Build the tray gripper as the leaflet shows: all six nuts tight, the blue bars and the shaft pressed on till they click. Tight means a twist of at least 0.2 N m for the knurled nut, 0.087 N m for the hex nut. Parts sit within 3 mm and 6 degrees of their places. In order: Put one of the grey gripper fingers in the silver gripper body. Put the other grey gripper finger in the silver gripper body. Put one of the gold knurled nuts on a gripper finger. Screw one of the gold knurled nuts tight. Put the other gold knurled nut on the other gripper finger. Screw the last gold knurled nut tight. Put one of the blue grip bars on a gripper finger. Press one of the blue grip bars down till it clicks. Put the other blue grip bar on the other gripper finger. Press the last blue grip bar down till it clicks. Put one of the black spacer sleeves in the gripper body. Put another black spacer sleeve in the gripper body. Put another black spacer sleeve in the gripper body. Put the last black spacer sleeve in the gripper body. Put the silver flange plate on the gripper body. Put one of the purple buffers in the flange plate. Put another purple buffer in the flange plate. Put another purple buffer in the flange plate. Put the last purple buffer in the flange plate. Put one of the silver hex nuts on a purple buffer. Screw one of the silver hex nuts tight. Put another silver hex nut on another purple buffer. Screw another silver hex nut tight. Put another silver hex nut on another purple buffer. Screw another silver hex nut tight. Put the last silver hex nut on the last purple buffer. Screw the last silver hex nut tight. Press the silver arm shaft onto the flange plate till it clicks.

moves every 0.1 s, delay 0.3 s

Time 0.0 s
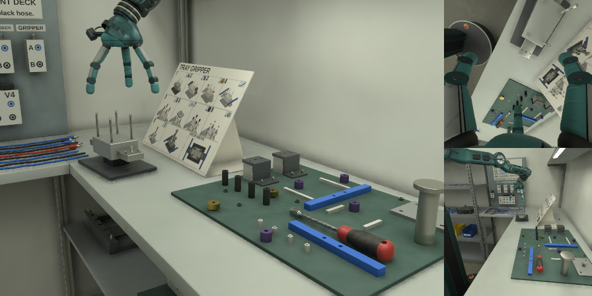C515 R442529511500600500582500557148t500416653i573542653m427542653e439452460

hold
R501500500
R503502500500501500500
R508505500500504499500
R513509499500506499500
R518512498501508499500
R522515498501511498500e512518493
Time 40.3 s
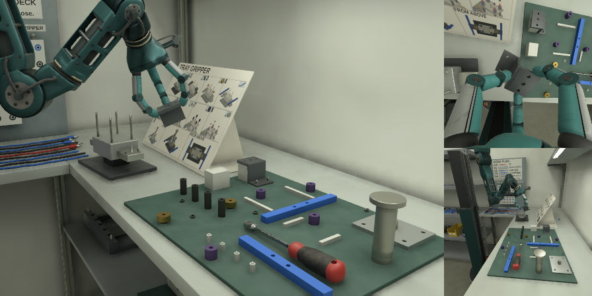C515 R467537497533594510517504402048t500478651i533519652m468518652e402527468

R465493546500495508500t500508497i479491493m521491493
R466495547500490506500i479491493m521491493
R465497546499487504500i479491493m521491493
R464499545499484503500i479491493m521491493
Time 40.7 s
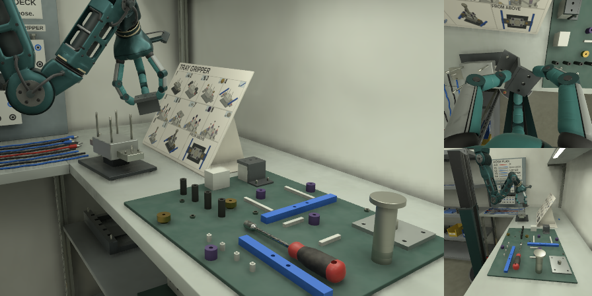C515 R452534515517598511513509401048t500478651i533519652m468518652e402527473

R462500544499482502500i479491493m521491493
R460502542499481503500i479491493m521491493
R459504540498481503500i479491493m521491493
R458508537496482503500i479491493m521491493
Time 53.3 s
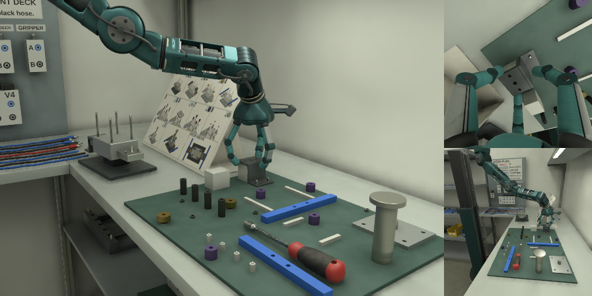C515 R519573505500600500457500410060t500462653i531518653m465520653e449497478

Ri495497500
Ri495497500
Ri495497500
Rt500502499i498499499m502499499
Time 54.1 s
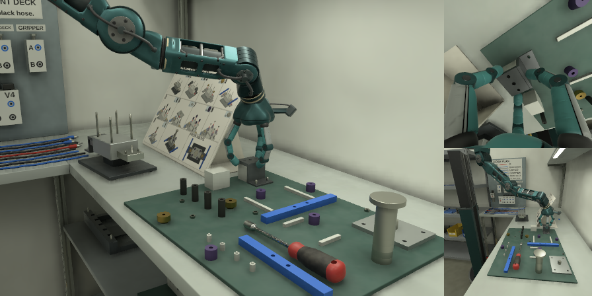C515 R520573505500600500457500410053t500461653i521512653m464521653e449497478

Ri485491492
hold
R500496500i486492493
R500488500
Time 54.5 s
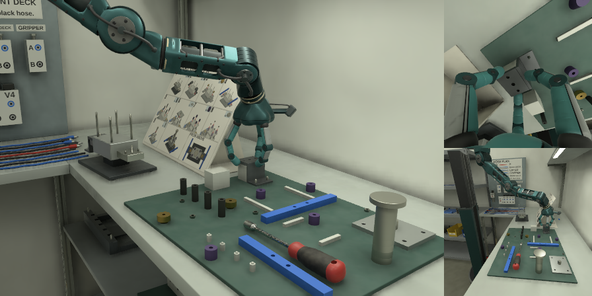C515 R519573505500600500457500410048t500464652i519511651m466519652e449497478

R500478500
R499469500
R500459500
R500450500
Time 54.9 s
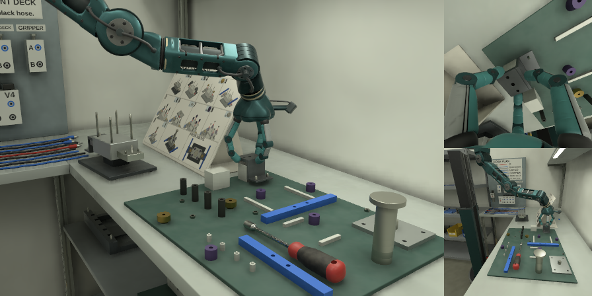C515 R520570505500600500457500410048t500464652i518511651m466519652e449498478

R500444500
R500442500
R498442500
R495443499500500500500
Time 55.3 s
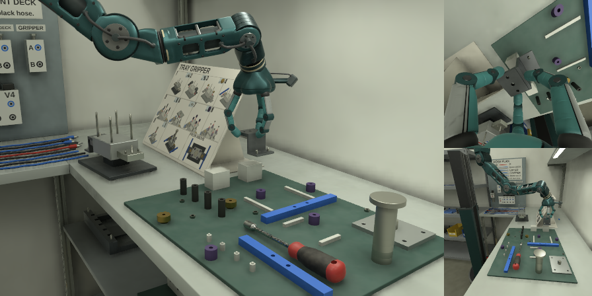C515 R520552505501600500457500410048t500464652i518511651m466519652e447500478

R487452498
R475467496501500499500
R465483494501501499500
R459494492501501498500
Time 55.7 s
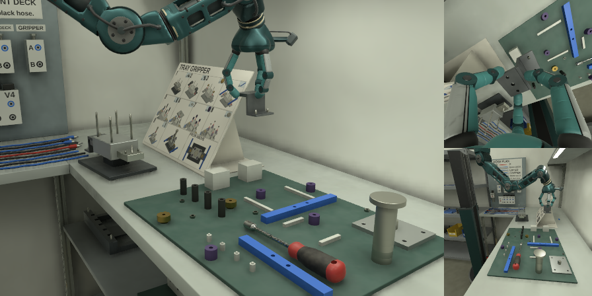C515 R518529504501600500457500410048t500464652i518511651m466519652e449497478

R457499492501501497500
R456501492501500496500i487492494m519488493
R455501492502500495500
R453501492502501494500
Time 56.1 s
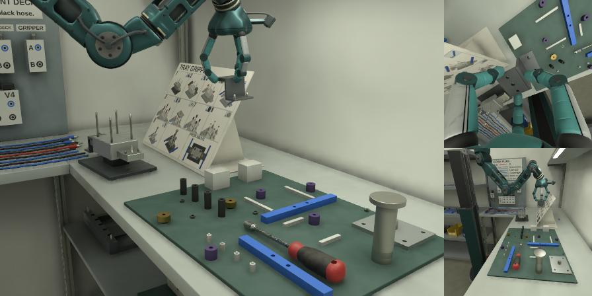C515 R504522502505600501456503410048t500464652i518511651m466519652e443504477

R451501491502501494500
R449500491503501494500
R448504493503501495500
R449512497502501498500
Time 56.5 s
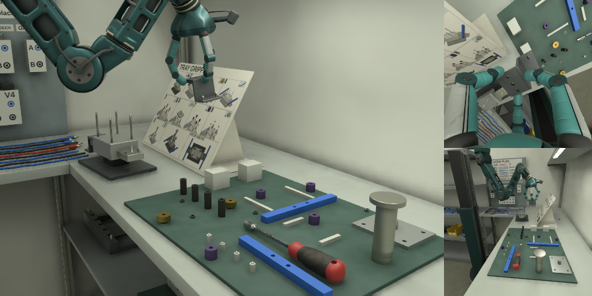C515 R485522499514599504456510411048t500464652i518511651m466519652e429516474

R456521507501502503500
R467527520500504507500
R475524533498502510500
R477513543496496510500
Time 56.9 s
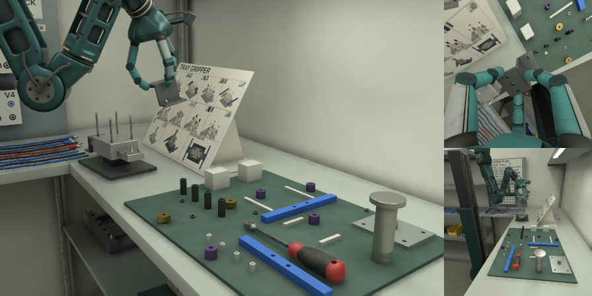C515 R464525497520598507455516412048t500464652i518511651m466519652e410525471

R474506541496491509500
R468509529496488507500
R472521515497490505500
R484534505i487493494m519488493
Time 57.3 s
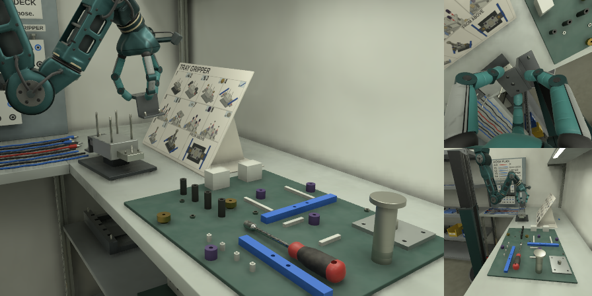C515 R453533511507600504455506411048t500464652i518511651m466519652e401527474

R495543500500499502500m519488493
R500547499m519488493
R502543500m519488493
R501534500m519487493
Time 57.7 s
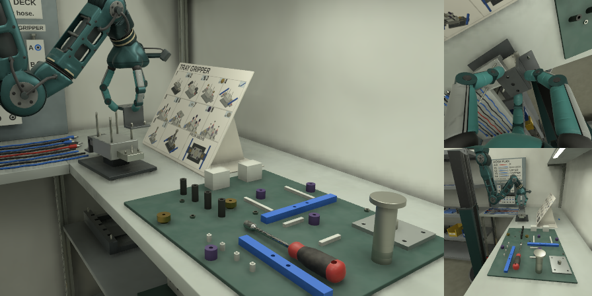C515 R444544517501600500464500407048t500464652i518511651m466519652e396528474

R500521500m519487493
R499509499m519487493
Rt500516495i491495496m519487493
Rm519487493
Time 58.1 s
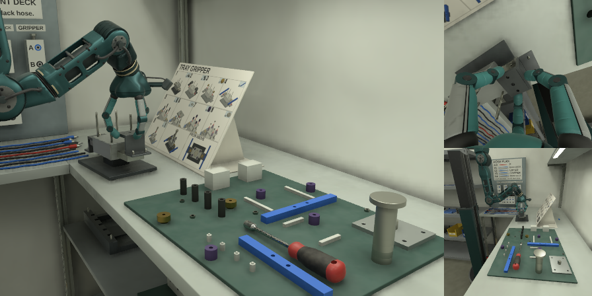C515 R444560517499600500464500407047t500464652i518510651m466519652e387529469

R501500501m519487493
R502502500502499502500i491495497m519487493
R506505498506498506500m519487493
R507508497507499507500m518486493
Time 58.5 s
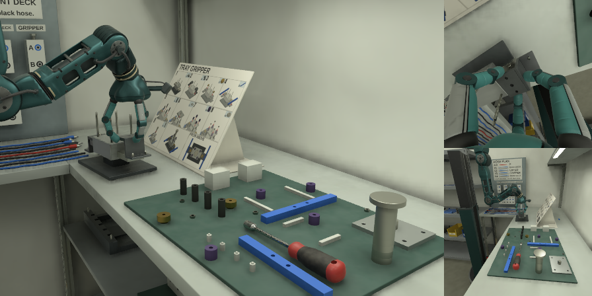C515 R444561516500600500464500407046t500464652i516510650m467519652e386529468

R504509498m518486493
R501509500m518486493
R500508500500499500500m518486493
R499505500m518486493
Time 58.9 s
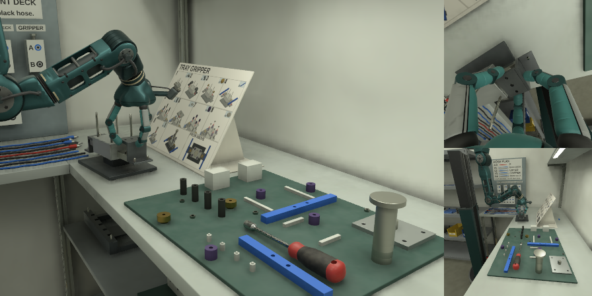C515 R446564516493600507465504406046t500464652i517510651m467519652e387529469

R499503500m518486493
Rm518486493
Rm518486493
Rm518485493
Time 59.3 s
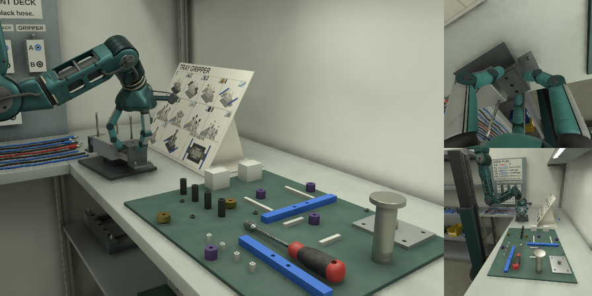C515 R446566516493599507466505406046t500464652i517510651m467519652e387529468

Rm517485493
R501503501m517485493
R501503502m517485493
R500502502i492495496m517485493
R499502502m517485493
R498503502m517485493
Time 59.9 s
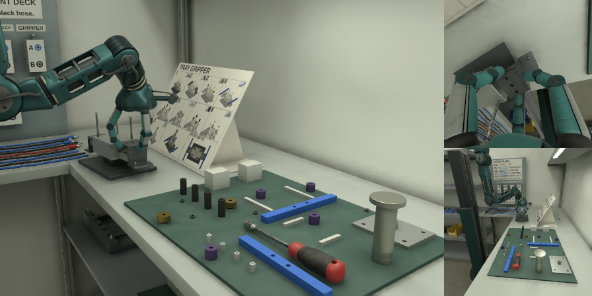C515 R446566516493599507466505406046t500464652i517510651m467519651e387529468

R497503501m517485493
R497502500m517485493
R497502499m517485494
Rm517485494
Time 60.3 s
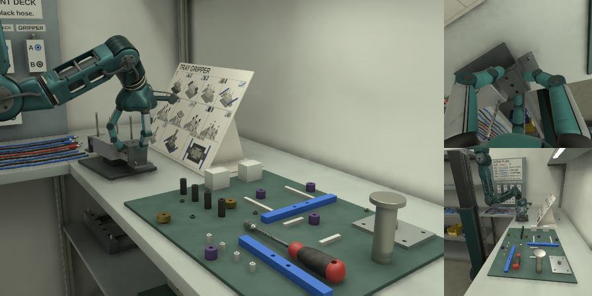C515 R446566516493599507466504406046t500464652i517510651m467519651e387529469

R498503498i492495497m517485494
R499503498m517484493
R500502498i493495497m517484493
Rm517484494
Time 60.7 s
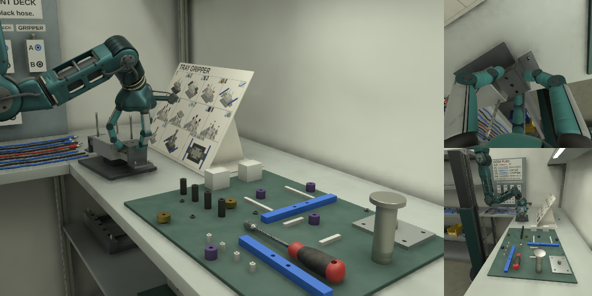C515 R446566516493599507466505406046t500464652i517510651m467519651e387529468

R501502500m517484494
R502502501m517484494
Rm517484493
R501502502t500517494m517484493
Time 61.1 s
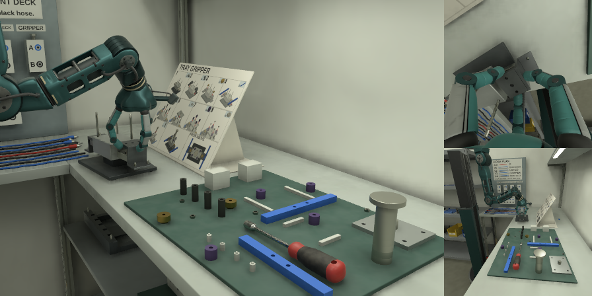C515 R446566516493599508466505406046t500464652i517510651m467519651e387529468

R500502502m517484493
R499502501t500516495m517484493
Rm517484493
Ri493496497m517484493
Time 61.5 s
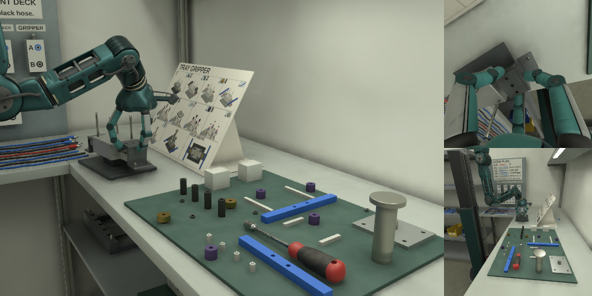C515 R446566516492599507466504406046t500464652i517510651m466519651e387529469

Rm517484493
Rm517484493
Rm517484493
R500502501m517484493
R502502503m517484493
Rm517483493
R500502504t499516495m517483493
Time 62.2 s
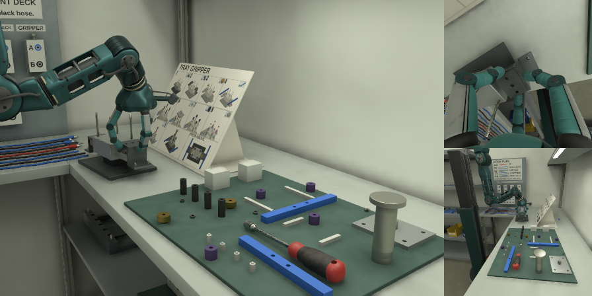C515 R446566516493599507466504406046t500464652i517510651m466519651e387529468

R499502504m517483493
R498502504m517483493
R497502502m517483493
R497502501m517483493
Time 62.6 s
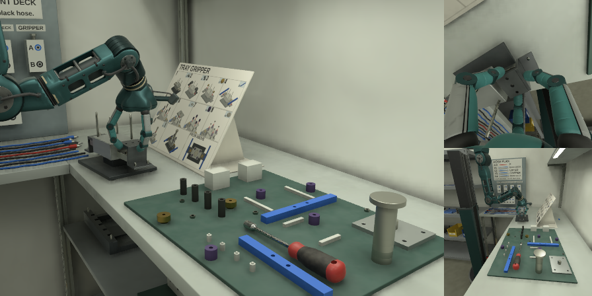C515 R446566516492599507466504406046t500465652i517510651m466520651e388529469

R497501499t499515495m517483493
R498500497t499515495i493497497m517483493
R499500497m517483493
R501500497t499516495m518482492
